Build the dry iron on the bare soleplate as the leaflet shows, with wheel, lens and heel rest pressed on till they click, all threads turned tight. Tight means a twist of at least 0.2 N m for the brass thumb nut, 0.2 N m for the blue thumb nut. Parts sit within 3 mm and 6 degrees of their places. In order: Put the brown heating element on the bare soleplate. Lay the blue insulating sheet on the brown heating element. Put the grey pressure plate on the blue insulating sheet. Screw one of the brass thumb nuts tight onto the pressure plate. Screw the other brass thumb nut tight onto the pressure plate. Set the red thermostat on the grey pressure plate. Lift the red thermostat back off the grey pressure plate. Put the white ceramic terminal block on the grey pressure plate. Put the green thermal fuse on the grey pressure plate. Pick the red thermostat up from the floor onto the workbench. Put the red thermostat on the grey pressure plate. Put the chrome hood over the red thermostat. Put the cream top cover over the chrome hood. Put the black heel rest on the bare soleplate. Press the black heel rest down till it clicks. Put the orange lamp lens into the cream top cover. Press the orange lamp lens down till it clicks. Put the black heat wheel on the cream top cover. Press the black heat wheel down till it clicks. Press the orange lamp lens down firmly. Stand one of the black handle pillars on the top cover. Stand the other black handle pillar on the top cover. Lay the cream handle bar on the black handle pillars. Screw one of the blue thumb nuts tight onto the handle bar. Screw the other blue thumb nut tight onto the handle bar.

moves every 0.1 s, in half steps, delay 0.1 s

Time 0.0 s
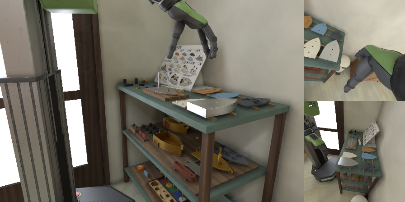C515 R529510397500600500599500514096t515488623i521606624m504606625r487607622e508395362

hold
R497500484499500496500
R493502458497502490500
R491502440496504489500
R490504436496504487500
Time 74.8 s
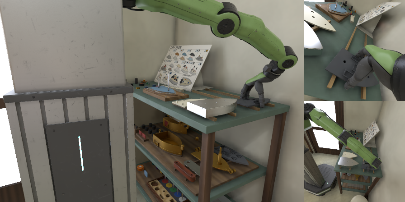C515 R612563462499600500462500593088t515495625i520599626m504597625r487595622e562482428

R498460501e501464502
R498448501t499522502r501495501e501454502
R497442499t502518500i500488501m500494500r500496500e501454502
R499446498t502508499i500493500m500496500r500497500e501454502
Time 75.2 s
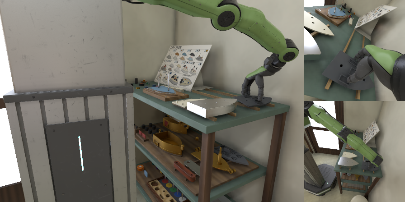C515 R612555462499600500462500592060t514514627i520589627m504591625r488592622e562476429

R497454499t501506498i500495499m500496500r500498500e500456500
R500514500500500500500t501514495i500482496m500484499r500497500e498496494
Rt501516494i500483496m500483498e500532500
Rt501516494i500484496m500482498r500497500
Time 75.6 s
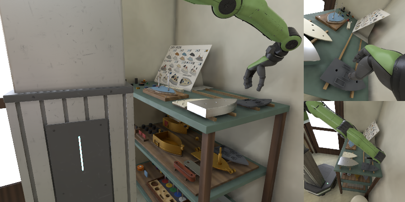C515 R611551462500600500462500593032t516529624i520573625m504579625r488587622e562472428

Rt501511496i500491498m500488498r500497500
Rt500507498i500493499m500492499r500497500
Rt498486505i501506503m500502502
R497500499t498488506i501504503m500499503r500495500
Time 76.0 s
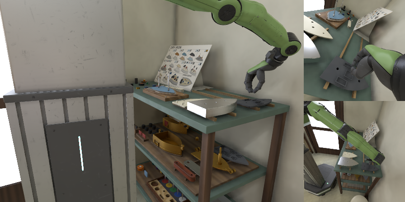C515 R612551462499600500462500592005t517542619i520560622m504564623r488584622e562472429

Rt499480504i501513502m500510502r500491500
Rt500479501i500517500m500516500r500500499
Rt500474500i500524500m500523500r500512500
Rt500473500i500526500m500526500r500521500
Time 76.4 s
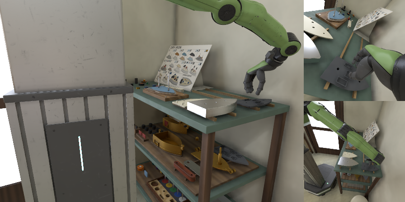C515 R612551462499600500462500592045t515518624i521577625m504577625r488580621e562473429

Rt500475499i500521500m500525500r500520500
hold
Ri500507499r500509500
Rr500505500
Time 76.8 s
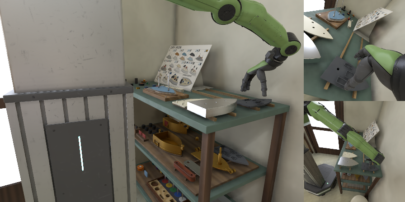C515 R612551462499600500462500592096t515489623i521603625m504605626r488602622e562473429

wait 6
R500498500
hold
R500498500
R500496500
R500492500
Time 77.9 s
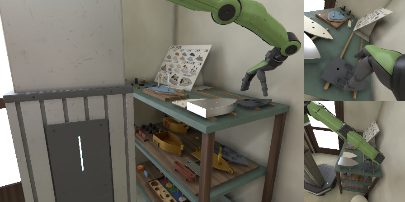C515 R612551462499600500462500592096t515488623i521603625m504606625r488606622e562472429

R500488500501498502500
R500482500499498504500
R500476500499498504500
R500470500500498506500
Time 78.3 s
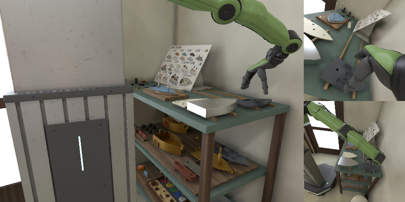C515 R612548462497600500461499592096t515488623i521603625m504606625r488606622e563472430

R500466500500498506500
R500468500499498504500
R500482500
R497494499501500502500
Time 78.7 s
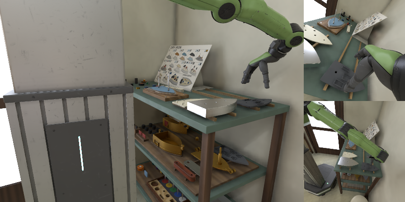C515 R612542462493600499459498591096t515488623i521603625m504606625r488606622e563471431

hold
hold
R494516489500498500500
R491530480
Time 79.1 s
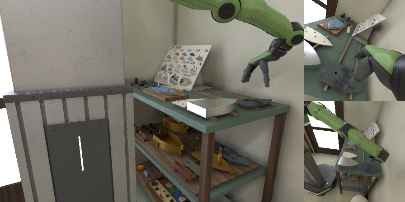C515 R612542462493600500459497591096t515488623i521603625m504606625r488606622e563471431

R492522482
R498508492
hold
hold
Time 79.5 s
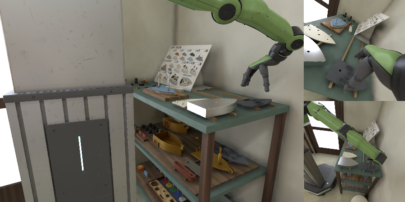C515 R611546459493600500459497591096t515488623i521603625m504606625r488606622e562472429

hold
R500510500e500510500
R500526500e500526500
R500536500e500538500
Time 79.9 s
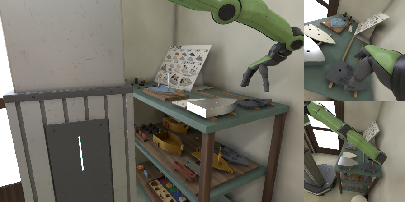C515 R611546459493600500459497591096t515488623i521603625m504606625r488606622e562473429

R501534502e500536500
R500522500e500524500
R500508500
hold
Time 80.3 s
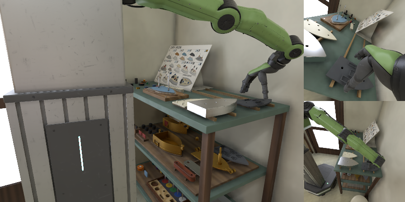C515 R611553459493600500459497591096t515488623i521603625m504606625r488606622e562480429

hold
hold
R500512500501500497500
R502522499500502494500
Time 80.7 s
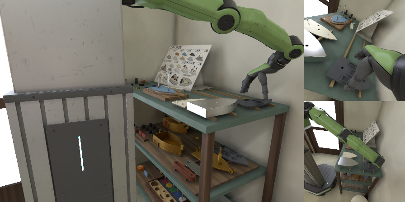C515 R611554459493600500459497591096t515488623i521603625m504606625r488606622e562480429

R501524497500502494500
R499520498
R498522501501502496500
R500524500500502494500
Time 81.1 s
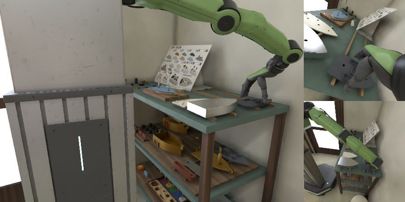C515 R611558459496600500459498591096t515488623i521603625m504606625r488606622e562481428

R498522501
R498518501499502496500
R500512500
R500508500501502497500
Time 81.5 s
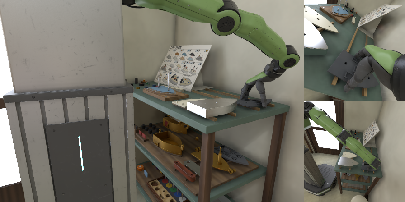C515 R611563459500600500461500592096t515488623i521604625m504606625r488606622e562482427

hold
hold
Ri499502499
Rt500509501i499500500m500496500r500496500
hold
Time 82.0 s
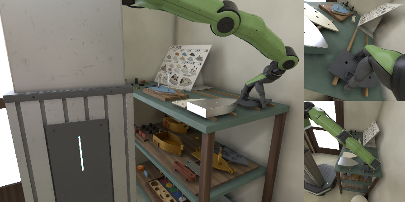C515 R611564459500600501461500592096t515490624i521604625m504605625r488605622e562482426

Rt500508501m500495500r500496500
Rt500500501m500495500r500496500
Rm500495500r500496500
Rm500495500r500496500
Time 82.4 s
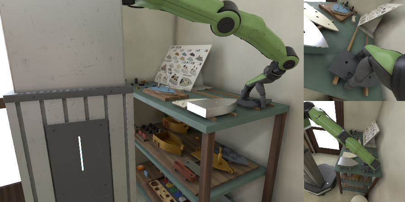C515 R611564459500600501461500592095t515493624i521605624m504600625r488600622e562482426

Rt500506501i500498501m499500500
Rt500516503i500493502m500498500
Rt500525503i500488503m500496500
Rt500526502i500488503m500493500r500496500
Ri500487503m500492500
hold
Ri500486503r500494501
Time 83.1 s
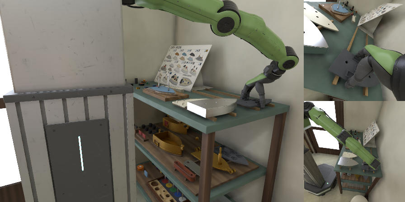C515 R611564459500600501461500592089t516496625i521602625m504598625r487598622e562482426

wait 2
R499498498
hold
R499496498498500501500
R500492500
hold
Rt498523502i500488503r501496500
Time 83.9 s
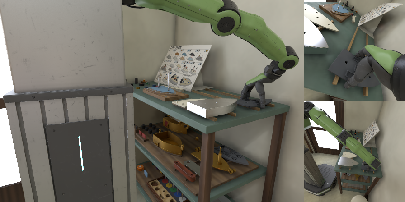C515 R611563459500600500461500592089t516496625i521602625m504598625r487597622e562482427

hold
hold
R500492500
R500482500e500486500
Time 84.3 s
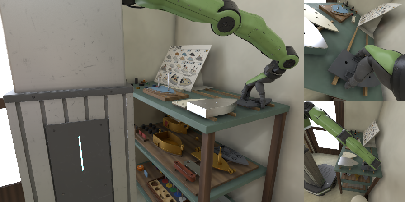C515 R611563459500600500461500592090t515495625i521602625m504598625r488597621e562482427

R498466501502500499500e500470500
R497452499e500458500
R497440499e501452502
R499436498e501450504
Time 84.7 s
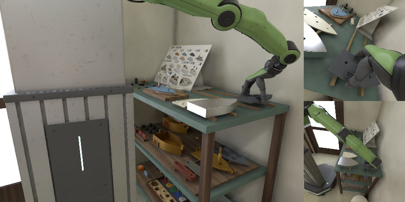C515 R611556459499600500461499592090t515495625i521602625m504598625r488597621e562473427

R498442501499500498500e501452504
R497450499e501454502
R497450499e500454500
R497450499e500456500
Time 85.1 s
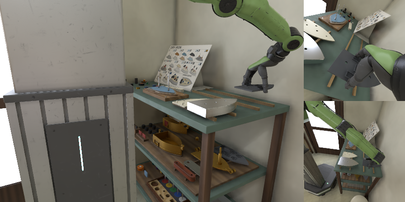C515 R611545459499600500461500592090t515495625i521602625m504598625r488597621e562463427

R496452499e500456500
R496462499e499458498
R497476499e499474498
Rt500524502i499489503m501493501r500495501
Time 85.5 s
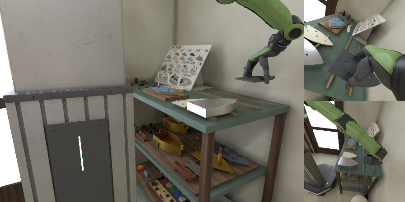C515 R611536459499600500461500592090t515495625i521602625m504598625r488597621e562454426

hold
hold
hold
hold
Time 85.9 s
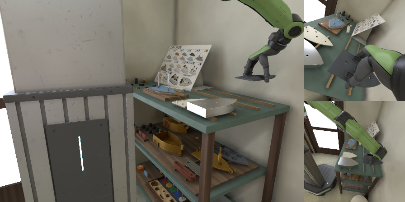C515 R611536459499600500461500592090t515495625i520602625m504598626r487597622e562455426

R498492501
R500482500
R500474500e501480502
R500476500e501486502
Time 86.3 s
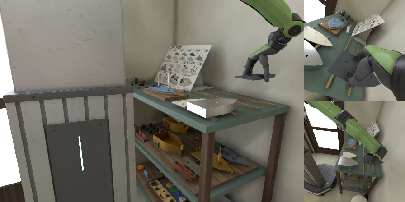C515 R611534459500600500461500592090t515495625i520602625m504598626r487597622e562452427

hold
hold
hold
hold
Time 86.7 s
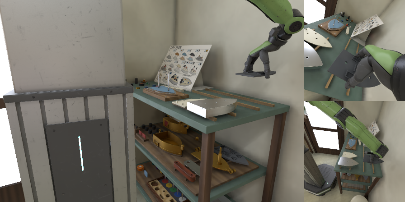C515 R611532459500600500461500592090t515495625i520602625m504598626r487597622e562451427

hold
R490508516500504500500
R480522536499508503500
R470532558497512503500
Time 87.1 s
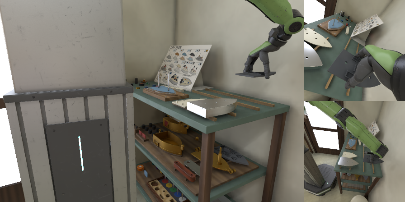C515 R610534461499600500463500593090t515495625i520602625m504598626r487597622e562451427

R462536571497518503500
R454540582497520503500t501524502r501496500
R449538585498522501500
R446536586499526498500
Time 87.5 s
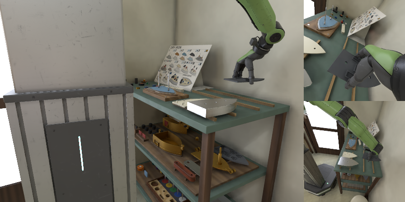C515 R601543477496600497475502597090t515495625i520602625m504598626r488597622e562449431

R441530586501528497500
R435526586503528495500
R432518582504530492500
R428510577506532492500
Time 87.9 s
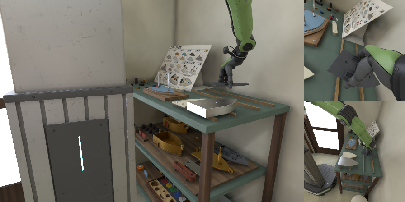C515 R589549493497600498493502600090t516495625i520602625m504598626r488597622e563448433

R428502571508534493500
R428494563510534493500
R427484555512532490500
R425476549513532489500
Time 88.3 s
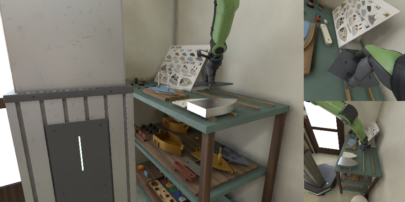C515 R572550509503600504521495598090t516495625i520602625m504598626r488597622e562448436

R428468544514532491500
R429458539516532491500
R429452535514534491500t498525502r500496501
R430444531514534491500
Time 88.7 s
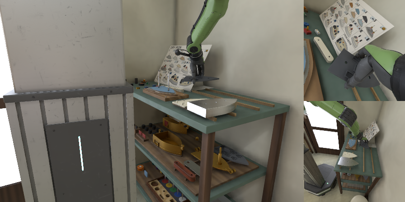C515 R557543519512598513543483589090t516495625i520602625m504598626r488597622e560455435

R431438528511534494500
R429432522510536497500
R428432517504538501500
R418444507499538509500
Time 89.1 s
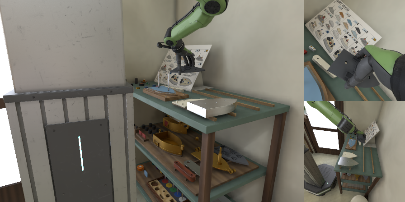C515 R542530525518597516564476573090t515495625i520602625m504598626r488597622e552470437

R410462495495536516500
R410490482490530522500
R417516476487526525500
R433528475488520523500
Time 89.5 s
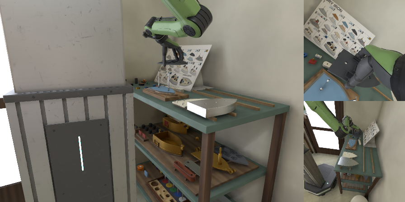C515 R523525523508599508582489556090t515495625i520602625m504598626r488597622e535488441

R452524482492512515500
R474514489496506508500
hold
hold
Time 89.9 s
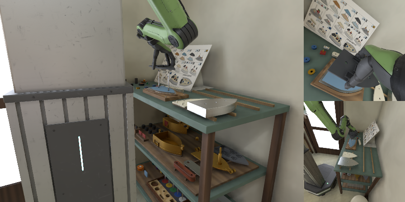C515 R515530520499600503587500549090t515495625i520602625m504598626r488597622e529493441

R497498499500500500500
hold
R497506499e499512503
R500520500e499526504
R500534500e499538503
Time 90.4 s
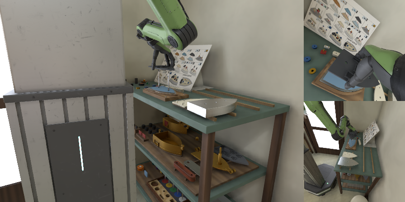C515 R514532520498600503587500549090t515495625i520602625m504598626r488597622e529495441

R498546501e498544501
R497552499e497546499
R497546499e498546501
R497542499e499546503
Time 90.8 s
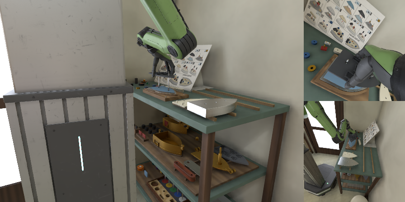C515 R515542520498600502587501549090t515495625i520602625m504598626r488597622e529505441

R497540499e499544503
R497540499e499544503
R498532501e499544504
R498520501e500534506
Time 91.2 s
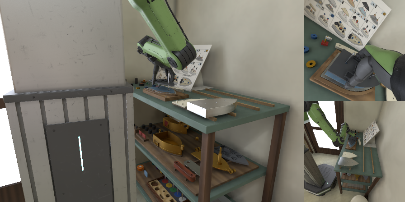C515 R515552520498600502587500549090t515495625i520602625m504598626r488597622e529515441

hold
hold
hold
hold
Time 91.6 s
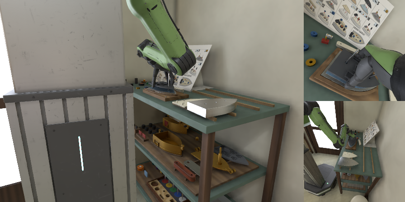C515 R514553520499600503587500549090t515495625i520602625m504598626r488597622e529517442

hold
R500498500496500499500
R500498500493500498500
R500500500
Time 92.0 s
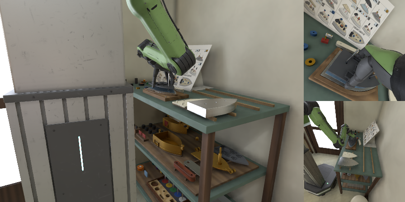C515 R515554520499600500587501549090t515495625i520602625m504598626r488597622e528517442

R500502500t500525502i500489503m500494499
R497504499
R497506499501500502500
R497506499
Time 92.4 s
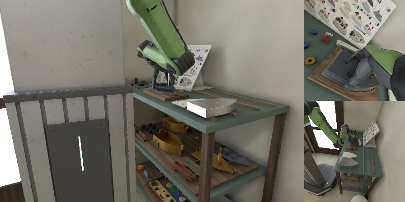C515 R515555520499600500587501549090t515495625i521602625m504598626r488597622e528517442

R499504498
R499504498
hold
R497500499
